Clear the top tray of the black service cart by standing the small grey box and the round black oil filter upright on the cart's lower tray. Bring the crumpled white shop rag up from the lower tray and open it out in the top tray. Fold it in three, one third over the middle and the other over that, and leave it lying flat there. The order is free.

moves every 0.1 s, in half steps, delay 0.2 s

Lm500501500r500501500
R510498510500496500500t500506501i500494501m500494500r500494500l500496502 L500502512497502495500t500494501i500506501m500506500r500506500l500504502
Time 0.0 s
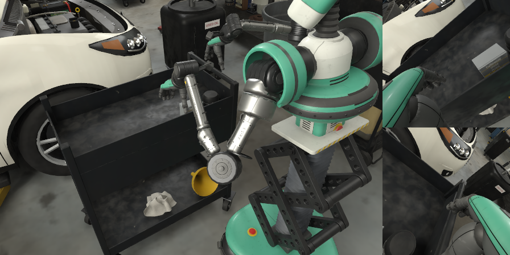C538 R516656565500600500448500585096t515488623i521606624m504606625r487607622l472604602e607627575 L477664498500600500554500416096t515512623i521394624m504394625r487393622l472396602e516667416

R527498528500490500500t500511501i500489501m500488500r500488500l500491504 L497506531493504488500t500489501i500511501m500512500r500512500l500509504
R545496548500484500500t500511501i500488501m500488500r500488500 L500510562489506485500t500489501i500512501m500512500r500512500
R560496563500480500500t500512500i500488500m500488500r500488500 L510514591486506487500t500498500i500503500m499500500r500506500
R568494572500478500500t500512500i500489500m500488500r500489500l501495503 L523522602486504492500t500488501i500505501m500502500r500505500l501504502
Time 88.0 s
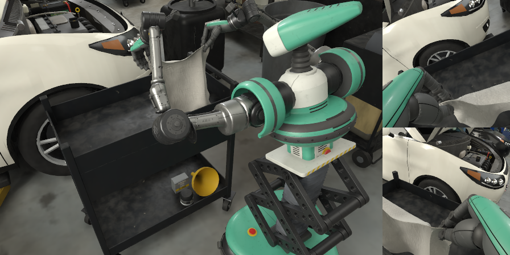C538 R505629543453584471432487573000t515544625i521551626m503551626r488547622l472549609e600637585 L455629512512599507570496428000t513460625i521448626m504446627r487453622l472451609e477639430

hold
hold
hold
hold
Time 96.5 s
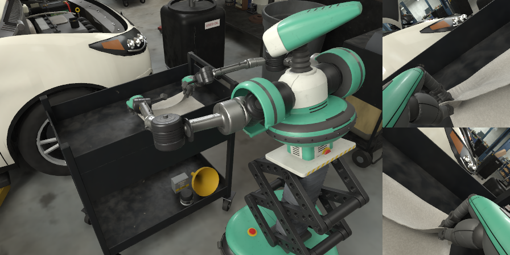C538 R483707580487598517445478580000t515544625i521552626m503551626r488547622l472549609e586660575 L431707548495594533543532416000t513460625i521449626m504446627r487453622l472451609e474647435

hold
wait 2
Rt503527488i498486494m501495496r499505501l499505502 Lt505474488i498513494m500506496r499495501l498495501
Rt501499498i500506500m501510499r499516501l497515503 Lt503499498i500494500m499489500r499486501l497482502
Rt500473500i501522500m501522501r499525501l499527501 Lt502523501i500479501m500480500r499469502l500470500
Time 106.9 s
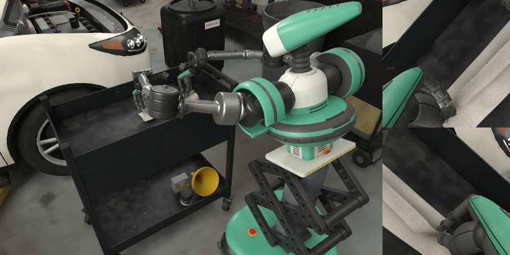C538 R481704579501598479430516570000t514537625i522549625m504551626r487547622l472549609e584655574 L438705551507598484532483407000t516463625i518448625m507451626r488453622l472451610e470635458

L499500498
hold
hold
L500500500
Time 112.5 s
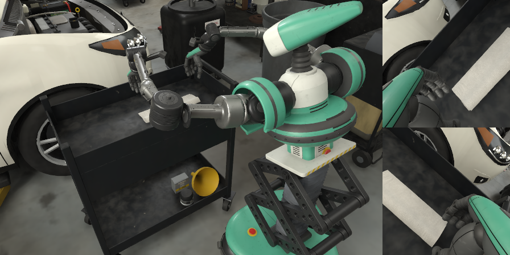C538 R493673571500598478430515570048t515516624i521578625m504579625r487579622l473581610e594635581 L440673536507598483533482407048t515485625i521421625m504422625r487421622l473419609e473633443

done
